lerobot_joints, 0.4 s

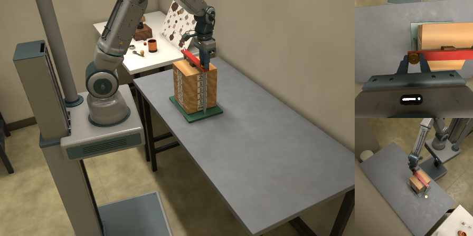R joints 3 26 26 108 -15 50 20, 510 146 289, 0 0 -100, -19 98 0, 28. Torso joints 596. Base. Camera 57 -1076 950, 20 78 -59, 96 -28 -5
{"j1.pos": 2.8, "j2.pos": 25.8, "j3.pos": 26.1, "j4.pos": 108.1, "j5.pos": -14.8, "j6.pos": 49.6, "j7.pos": 20.0, "grip.pos": 26, "t1.pos": 595.6, "forward.pos": 0.0, "left.pos": 0.0, "turn_left.pos": 0.0}

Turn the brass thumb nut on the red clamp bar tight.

{"j1.pos": -7.3, "j2.pos": 24.3, "j3.pos": 13.4, "j4.pos": 107.9, "j5.pos": -8.1, "j6.pos": 49.2, "j7.pos": 65.6, "grip.pos": 0, "t1.pos": 595.7, "forward.pos": 0.0, "left.pos": 0.0, "turn_left.pos": 0.0}
